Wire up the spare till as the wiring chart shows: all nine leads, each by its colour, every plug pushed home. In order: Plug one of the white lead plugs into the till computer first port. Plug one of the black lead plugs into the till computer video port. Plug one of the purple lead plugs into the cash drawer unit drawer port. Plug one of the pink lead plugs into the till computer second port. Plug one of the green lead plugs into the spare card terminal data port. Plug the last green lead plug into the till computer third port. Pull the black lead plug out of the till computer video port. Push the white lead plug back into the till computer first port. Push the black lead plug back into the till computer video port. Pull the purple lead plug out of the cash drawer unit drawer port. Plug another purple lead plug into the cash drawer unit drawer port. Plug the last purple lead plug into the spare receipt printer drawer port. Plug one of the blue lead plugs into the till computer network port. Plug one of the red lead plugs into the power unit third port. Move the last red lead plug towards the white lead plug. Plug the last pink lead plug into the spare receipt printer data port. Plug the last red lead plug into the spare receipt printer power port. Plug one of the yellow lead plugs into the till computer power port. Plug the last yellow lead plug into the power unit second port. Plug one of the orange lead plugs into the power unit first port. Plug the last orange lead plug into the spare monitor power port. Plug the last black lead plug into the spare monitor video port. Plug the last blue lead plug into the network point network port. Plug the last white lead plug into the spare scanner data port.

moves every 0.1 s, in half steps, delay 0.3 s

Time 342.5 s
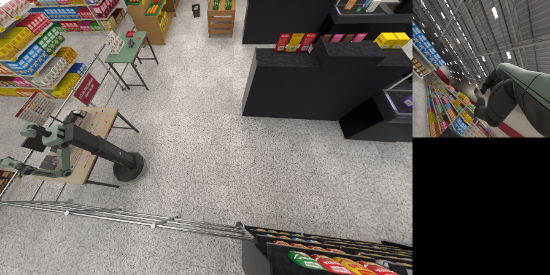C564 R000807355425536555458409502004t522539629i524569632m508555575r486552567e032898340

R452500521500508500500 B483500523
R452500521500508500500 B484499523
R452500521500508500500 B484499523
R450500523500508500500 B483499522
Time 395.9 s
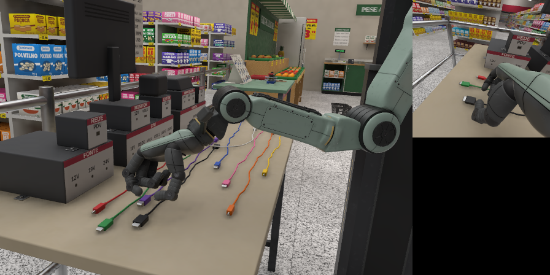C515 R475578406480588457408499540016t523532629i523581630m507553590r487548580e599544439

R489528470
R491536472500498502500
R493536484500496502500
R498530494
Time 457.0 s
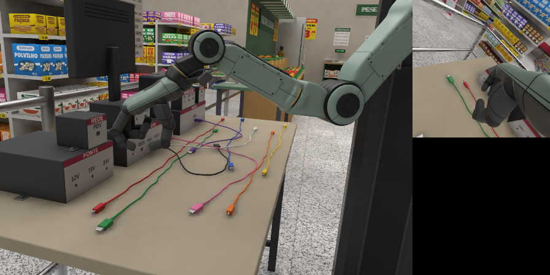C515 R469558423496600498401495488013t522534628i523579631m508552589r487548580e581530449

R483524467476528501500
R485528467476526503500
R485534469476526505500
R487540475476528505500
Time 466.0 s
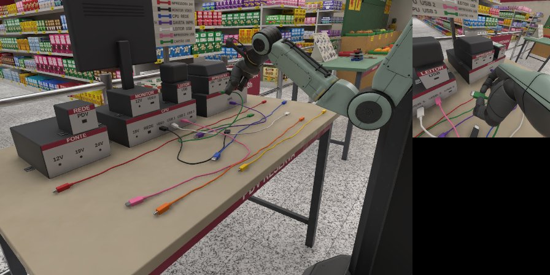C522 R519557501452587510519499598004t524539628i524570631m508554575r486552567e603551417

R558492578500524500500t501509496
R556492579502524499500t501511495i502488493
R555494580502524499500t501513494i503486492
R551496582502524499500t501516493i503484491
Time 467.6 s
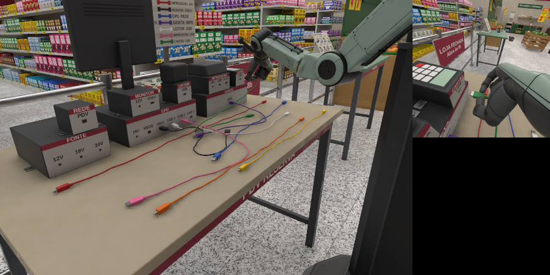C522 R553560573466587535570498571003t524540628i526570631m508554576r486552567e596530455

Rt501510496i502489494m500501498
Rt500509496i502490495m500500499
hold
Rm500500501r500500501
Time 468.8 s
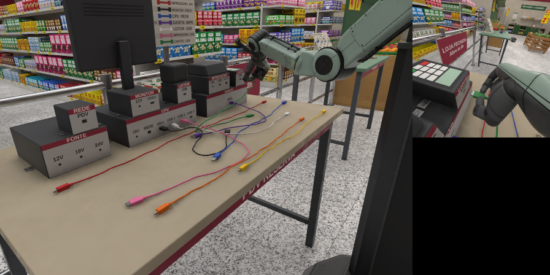C522 R551561575467588533568498574004t524539629i524570631m508555575r486552567e595528457

R494498505
R494498505
R494500505
R494500505
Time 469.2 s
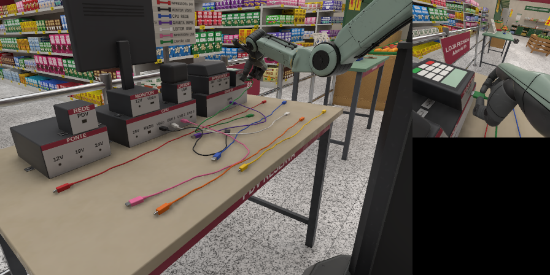C522 R549561578467589532566497575004t524539629i524570631m508555575r486552567e593524460

R495498504
Rt501510495i502489494
Rt501512494i502487493
Rt502514493i503485491
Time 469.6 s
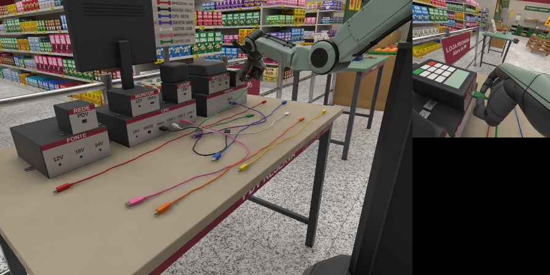C522 R548561579467589532566497575004t524539629i524570631m508555575r486552567e592523461

Rt502517492i504483490
Rt502518491i504482489
Rt502520489i504480487
hold
R496500500500504500500
R494500501501512502500
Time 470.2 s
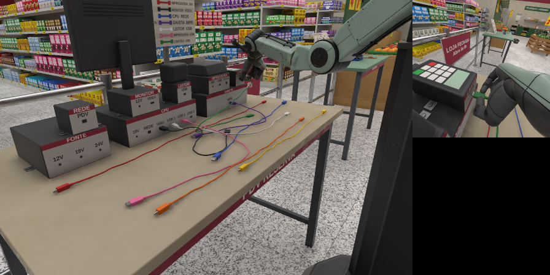C522 R547560579467589532566497575004t523539628i524570631m508555575r486552567e592523461

R494500501501516502500
R492500502499516503500
R493500504498510501500
R494500505
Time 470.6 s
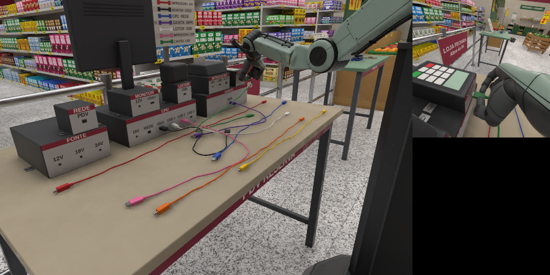C522 R547561579468588534570498571003t523540628i526570631m508555575r486552567e591522461

R492500506500502500500
hold
R492500506
Rt505520490i503480487
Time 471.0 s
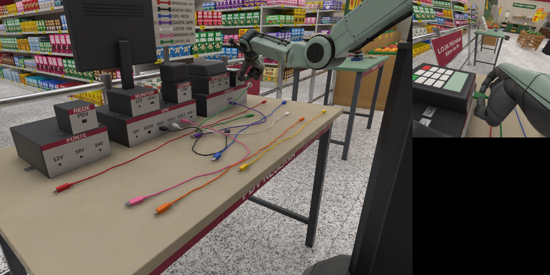C522 R547561579470588536575499567003t522540628i526570631m508555575r486552567e589519462

R490500507
R490500507
R491500509
R491500509
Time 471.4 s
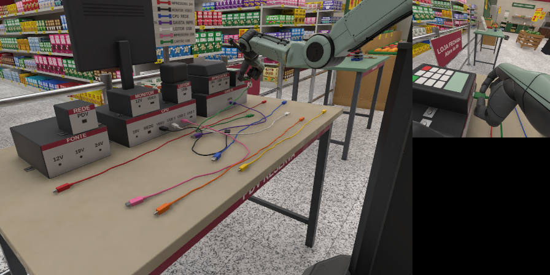C522 R547561579470588536575499566004t522540628i525570631m508555575r486552567e589519463

R489498510
hold
R487500511
hold
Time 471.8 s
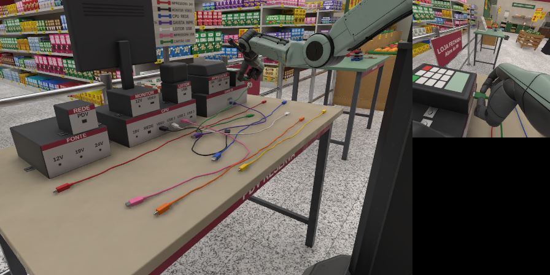C522 R546561579470588536575499566004t521540628i524570631m508555575r486552567e588518463

R490500507
hold
hold
hold
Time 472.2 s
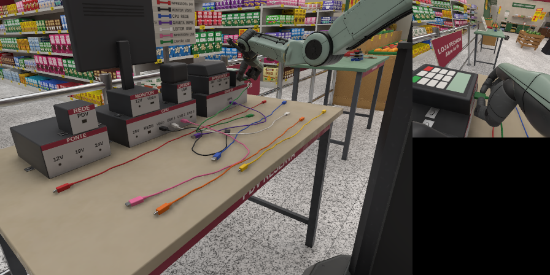C522 R546561580470588536575499566004t521540628i524570631m508555575r486552567e588517464

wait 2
R494500505t504513495i503487493
R496500502t501502499i501497499
R496500502t500499500i499500500
R496498502i499501500
R499490498t500499500i499501500
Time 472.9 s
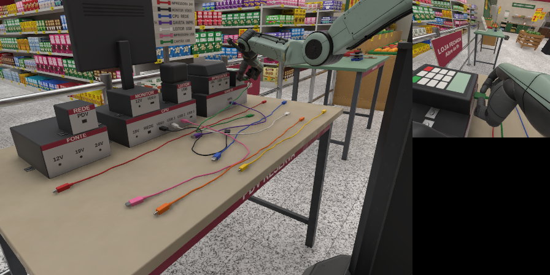C522 R546560580470588536575499566004t521540628i524570631m508555575r486552567e588517464

R504482494t500499500i500501500
R512470488t500496500i500504499
R520462481499498498500t500494500i499507499m500499506r500498505
R521464474493490495500t501496500m500497509r500499506
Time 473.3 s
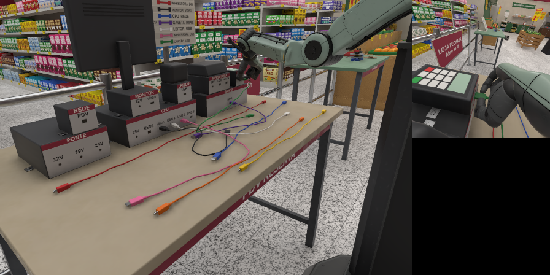C522 R545559580470588536575499566006t521538628i524572632m508555575r486552567e588517463

R518474469488480488500t501499501m500499510r500499506
R513484467486476485500m500500507r500499506
R508496467485474483500m500500505r500499505
R502502468487472482500m500500503r500498505
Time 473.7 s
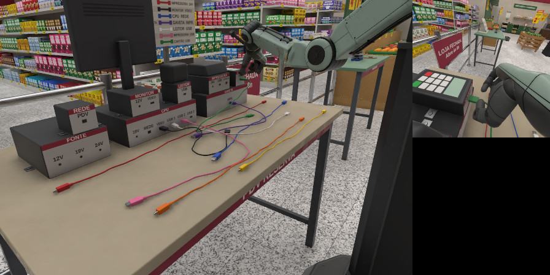C522 R549552576470590533573499569013t521533628i523578631m508553580r486550571e590521461

R499504467489472481500m500500502
R497506466489474481500
R497510466489474481500
R495512467490472480500
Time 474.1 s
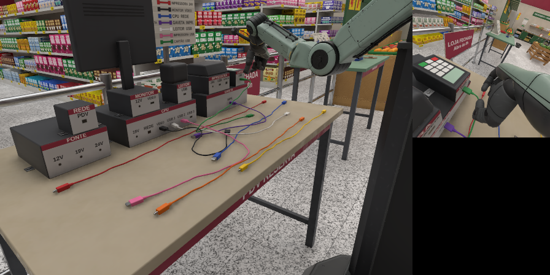C522 R551551568477596519557498582013t522534629i523579631m508552588r487549578e592524459

R493514468492472479500
R491514469494474478500
R491516469494474478500
R491516469494474478500
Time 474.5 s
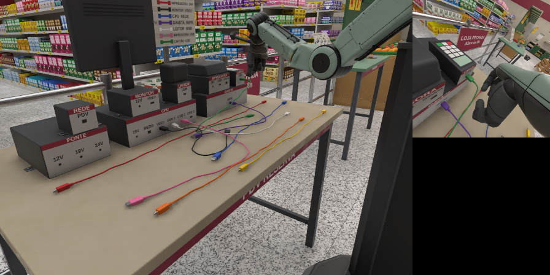C522 R551553560490599508538497592013t522534629i523579631m508553589r487548579e592526457

R491518469497474479500
R490520469498474479500
R490522471498472479500
R488522470500472478500
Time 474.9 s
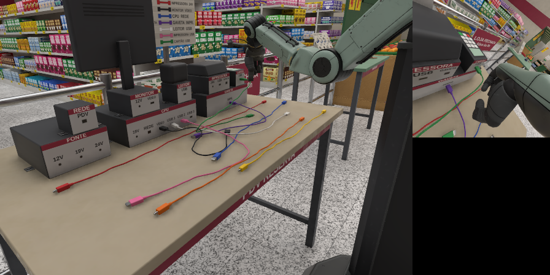C522 R550556553505600503518496598013t522534629i523579631m508553589r487548579e591529453

R490524469502474477500
R489524472503474479500
R490526471503474479500
R489526472506472479500
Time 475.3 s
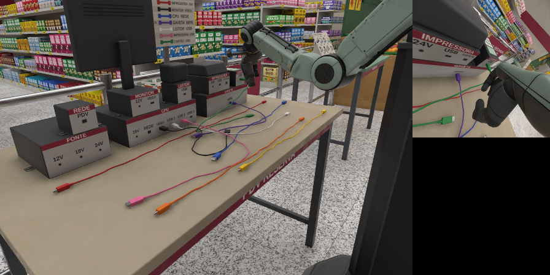C522 R548561546522597505496496600013t522534629i523579631m508553589r487548579e591533448

R489528472506472479500
R491528473508474480500
R492530475508474480500
R493532477508474480500
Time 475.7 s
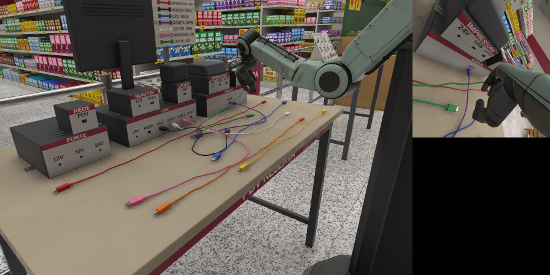C522 R546567540536592515474495596013t522534629i523579631m508553589r487548579e591537441

R492534479511474481500
R495544480509480487500
R497548484505488493500
R498532492
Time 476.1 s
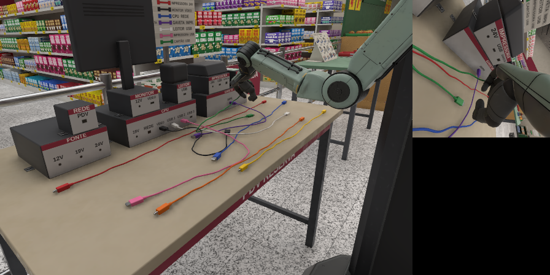C522 R545573535546584529454495589013t522534629i523579631m508553589r487548579e594542433

hold
hold
hold
hold
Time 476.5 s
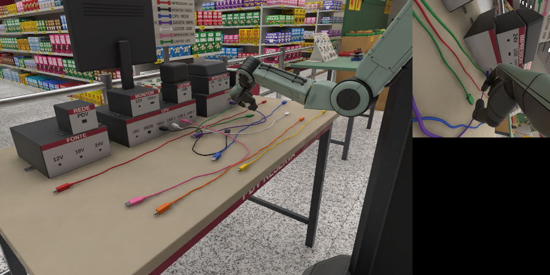C522 R544581532548579538445494583013t522534629i523579631m508553589r487548579e597546428

R509514505507500488500
R518530509516500474500
R514538506517500472500
R506538504517498476500
R503530501511498486500
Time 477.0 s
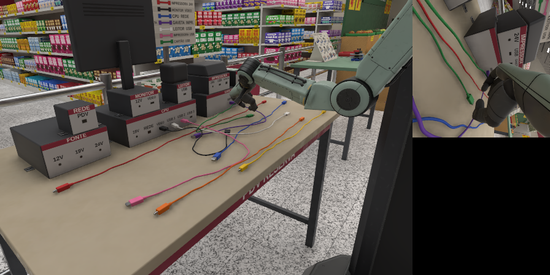C522 R545582533551577539444494583013t522534629i523579631m508553589r487548579e597546428

R502522499504500494500
R500512500i500499500
hold
hold
